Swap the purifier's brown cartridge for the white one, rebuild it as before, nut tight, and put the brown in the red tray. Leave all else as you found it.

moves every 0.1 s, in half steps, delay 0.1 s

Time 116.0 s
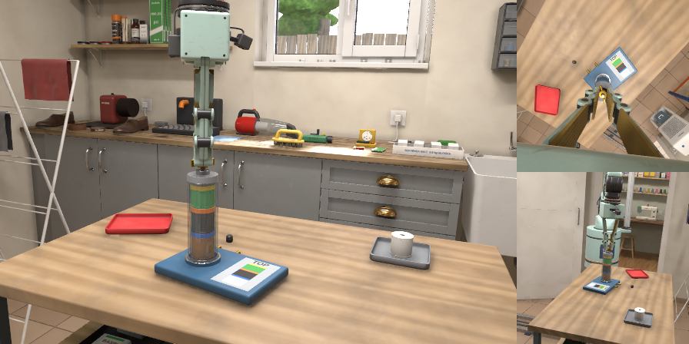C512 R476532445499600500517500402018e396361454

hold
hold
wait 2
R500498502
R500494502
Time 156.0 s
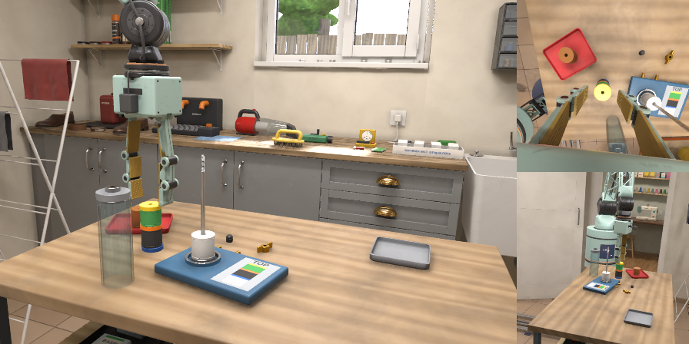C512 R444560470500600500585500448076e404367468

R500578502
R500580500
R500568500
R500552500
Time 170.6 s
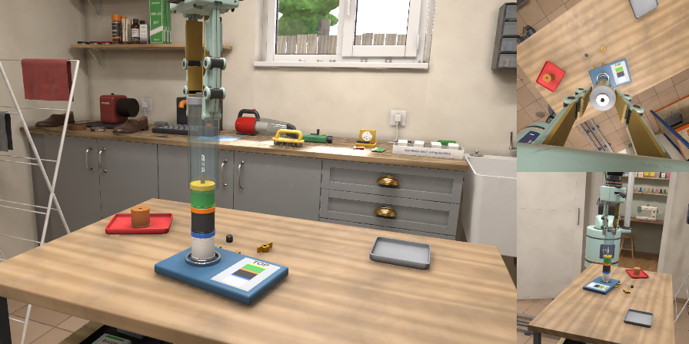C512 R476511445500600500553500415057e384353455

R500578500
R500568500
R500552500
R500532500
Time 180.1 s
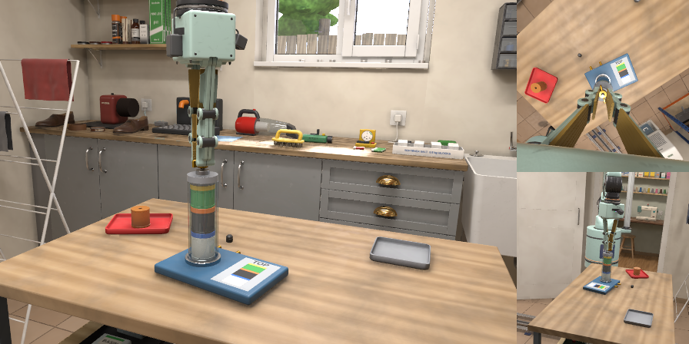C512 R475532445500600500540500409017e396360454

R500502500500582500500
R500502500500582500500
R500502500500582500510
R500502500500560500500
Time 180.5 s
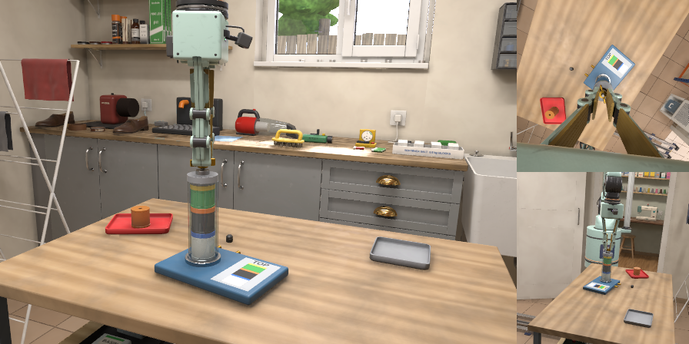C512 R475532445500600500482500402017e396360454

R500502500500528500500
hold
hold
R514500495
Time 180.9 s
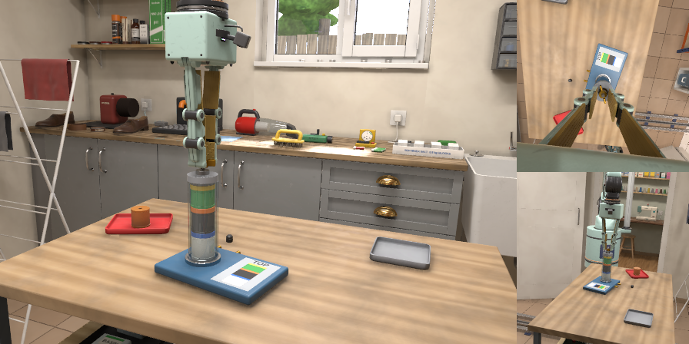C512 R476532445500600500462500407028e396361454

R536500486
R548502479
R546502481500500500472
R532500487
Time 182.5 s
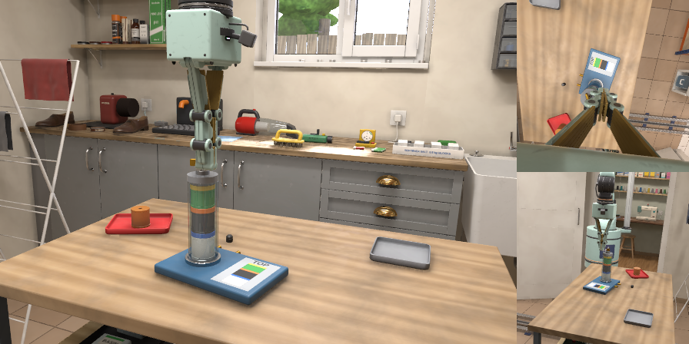C512 R474532437501600500462501407000e394359450

R465500557500492502500
R497500563501486502500
R522500559501484504500
R536502546501484504500
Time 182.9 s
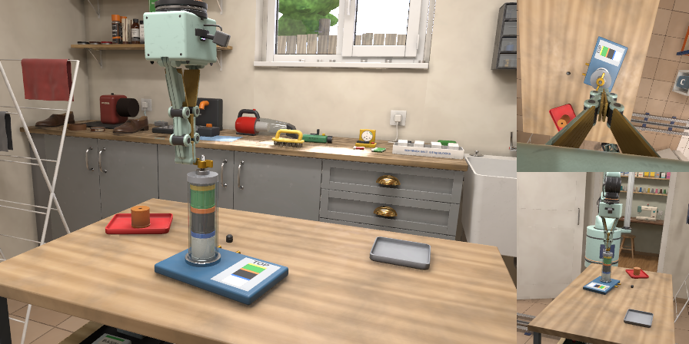C512 R468532448501600500468500405000e392358457

R557502518501484502500
R570502493502484500500
R563500472502484499500
R541502461502484499500
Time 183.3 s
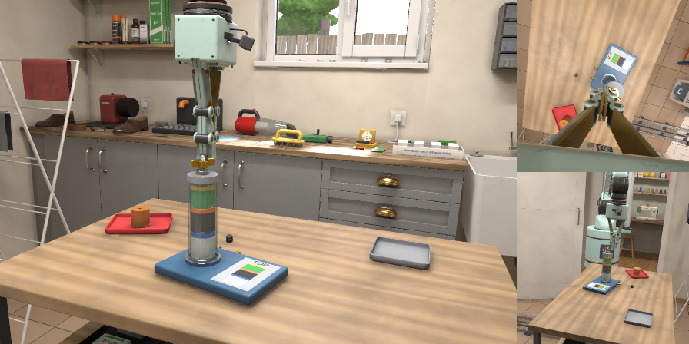C512 R478532452499600499478499402000e398362458

R514500444501484496500
R494500435501484496500
R467500449500486498500
R450500471499486498500
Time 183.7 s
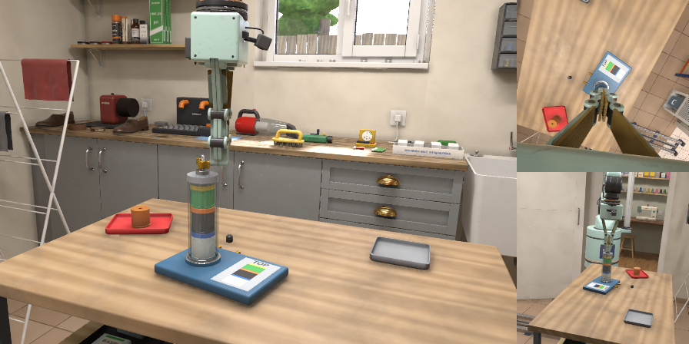C512 R482532440499600501492501400000e399364450

R434500494498484500500
R430500509498484500500
R451502533498484500500
R476500556498484501500
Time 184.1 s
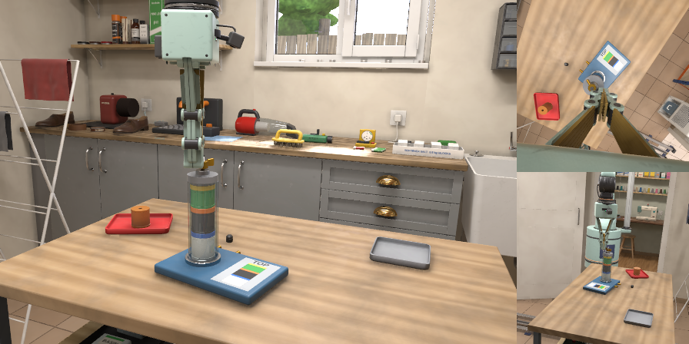C512 R471532438501600501501501400000e393359450

R497500563499484504500
R515500557501484504500
R542500539501484502500
R569502521502484500500
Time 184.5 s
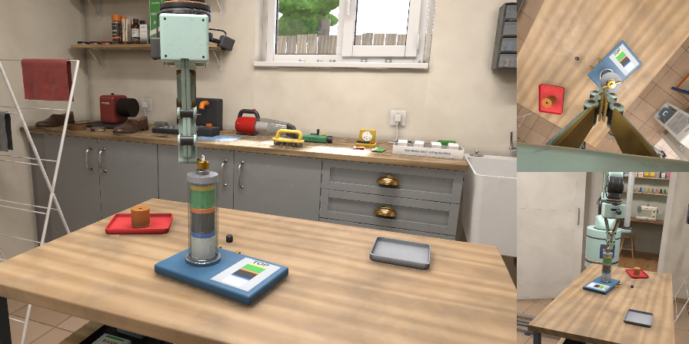C512 R468532450500600499513499401000e392358457

R568502500502484500500
R552500480502484499500
R534500455500484498500
R522500435500486498500
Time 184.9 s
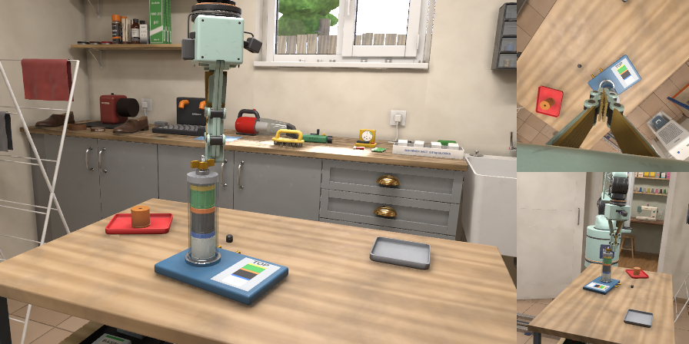C512 R481532451499600500525500403000e400363457

R495502439500486498500
R464500454500484498500
R439500470499484498500
R433500481499484498500
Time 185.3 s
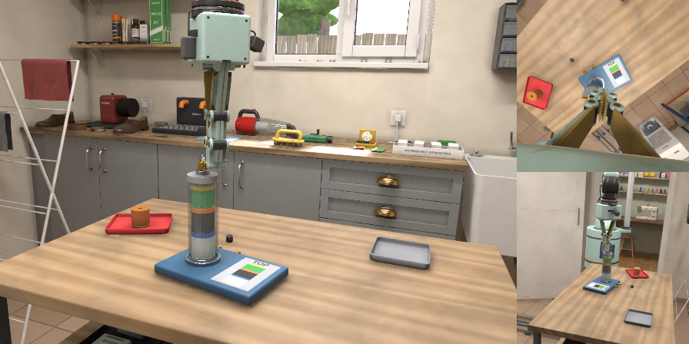C512 R479533438500600501538501407000e397362450

R440500510498484500500
R457500541500484502500
R473500557499484504500
R488500557499484504500
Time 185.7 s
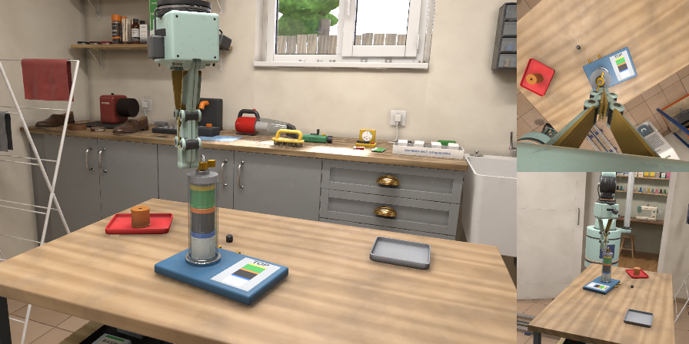C512 R469533440502600500547500412000e392358451

R524500553500484502500
R554500547501484502500
R563502528501484502500
R557502504502486500500
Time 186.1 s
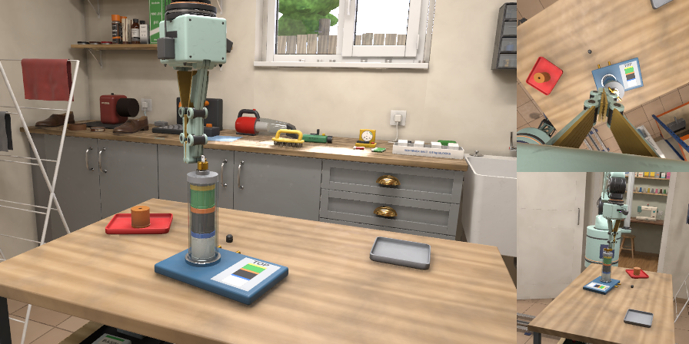C512 R472533452500600499557499418000e394359458

R550500471502486499500
R544500449502484499500
R519502441502484499500
R485500445500484498500
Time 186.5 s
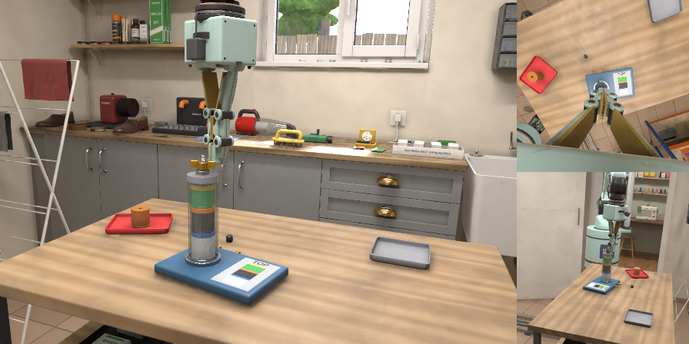C512 R483533448499600500566501425000e401364455

R459500449499484496500
R448500454499484498500
R440500483498484500500
R443500521498484501500
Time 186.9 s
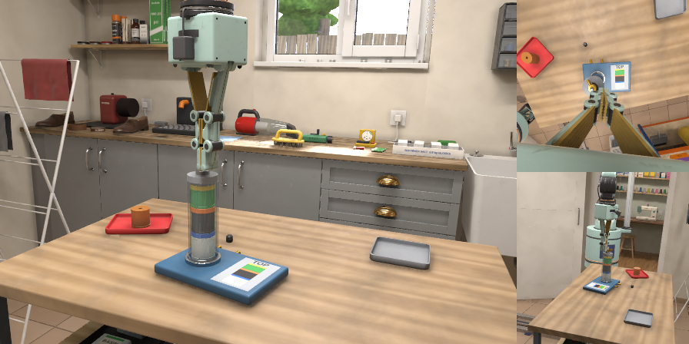C512 R477533437501600501575500433000e397362449

R450500543498486501500
R467500550498486501500
R500500558499484504500
R531500565501484504500
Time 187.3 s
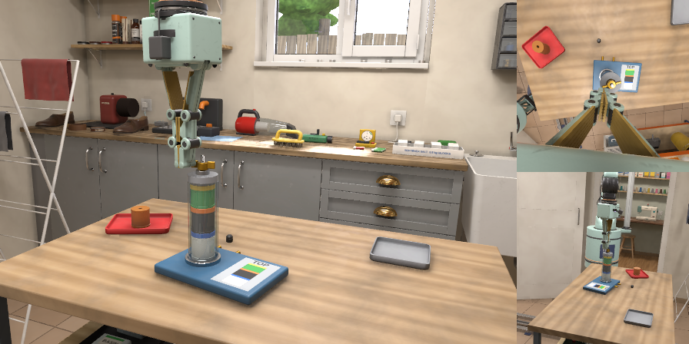C512 R467533444501600500582499443000e392358455

R547502551501484502500
R549502527502484500500
R557500494502484500500
R563500472502484499500
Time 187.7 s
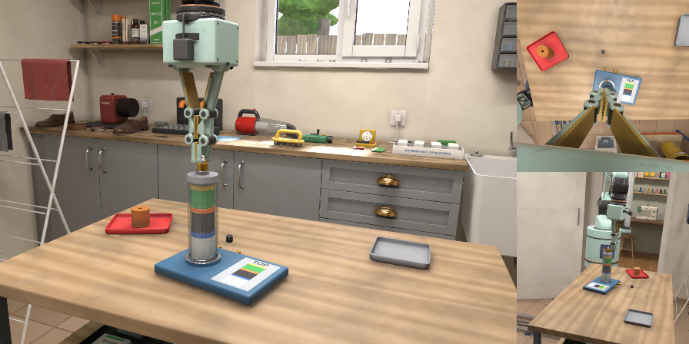C512 R475533453500600499588500452000e397361459

R540502454502484499500
R508500442502484499500
R485500435501484496500
R473500434499486496500
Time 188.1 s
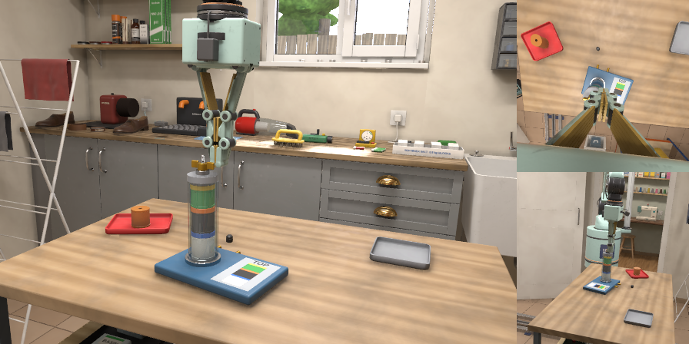C512 R483533443499600501594501465000e401364451

R455500448498492500500
R449500467498498500538
R465500485
R485500494498500501500
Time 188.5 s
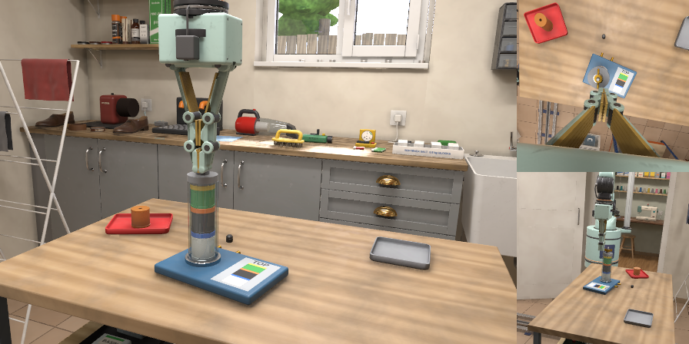C512 R474533434501600501595500469000e395361447

hold
R502500500
hold
R503500505500502500500
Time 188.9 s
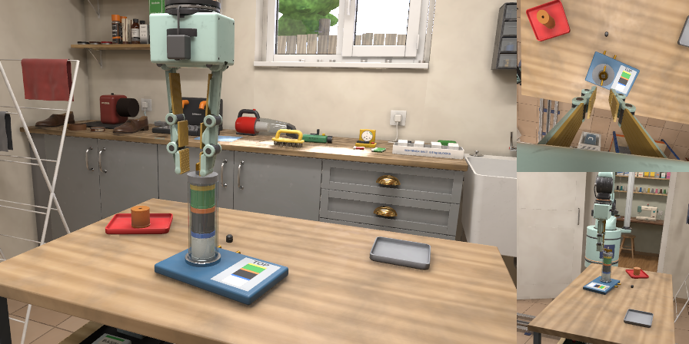C512 R473533433500600500595500469038e395361447

R504500524500516500500
R507498545500530500500
R509498554500534500500
R509500548500530500462
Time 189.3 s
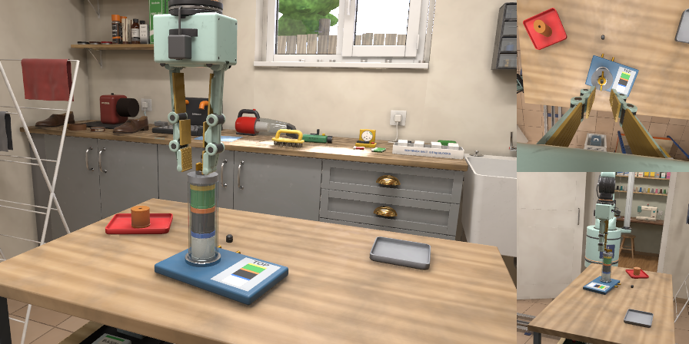C512 R474533440500600500590500456038e396361452

R505500528500518500500
hold
R500500500
R500500500502500500500
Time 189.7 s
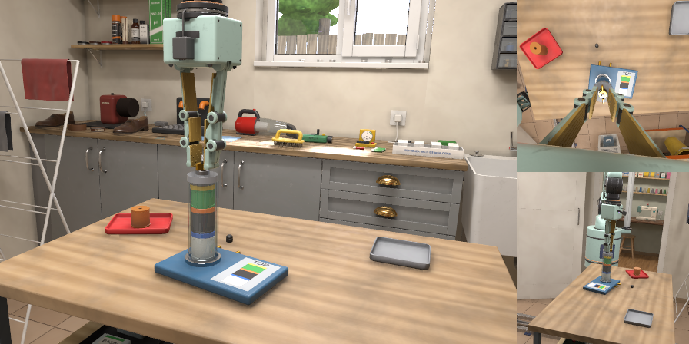C512 R475533445500600499584500446021e397361454

hold
hold
hold
hold
R500500500500534500500
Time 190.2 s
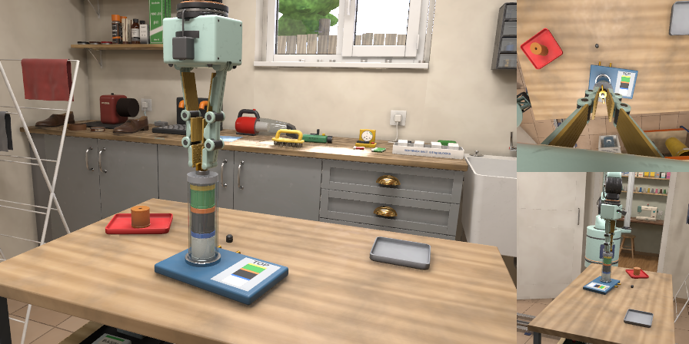C512 R475533445500600500584500446018e397361454

R500500500500568500500
R500500500500580500500
R500500500500580500500
R500500500500582500500
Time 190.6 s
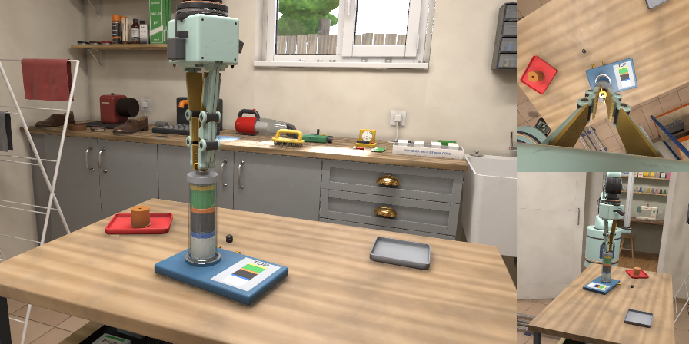C512 R476533445500600500544500410017e397361454

R500500500500582500500
R500500500500582500500
R500500500500582500500
R500500500500584500500
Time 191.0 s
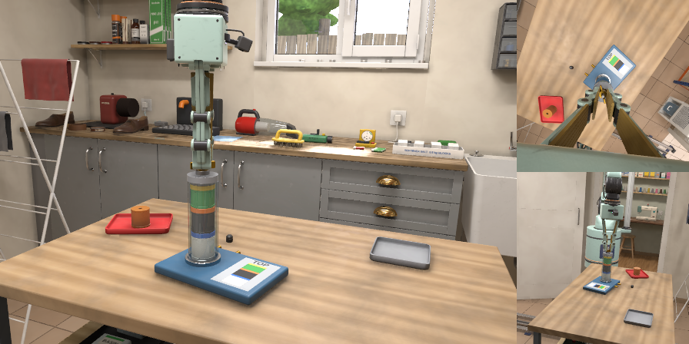C512 R476533445500600500493500400018e397361454

R500500500500584500500
R500500500500574500500
R500500500500544500500
hold
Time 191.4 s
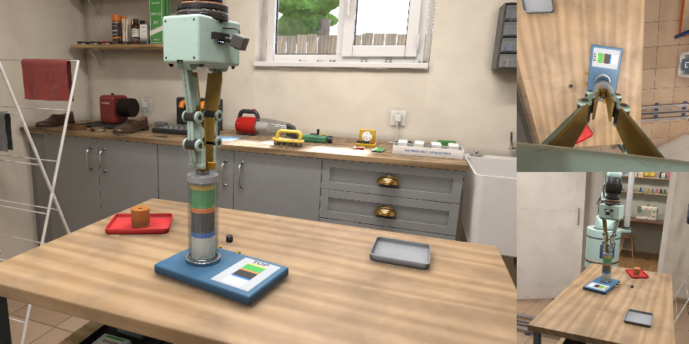C512 R475533445500600500442500419018e397361454

hold
R500500500500504500515
hold
hold
hold
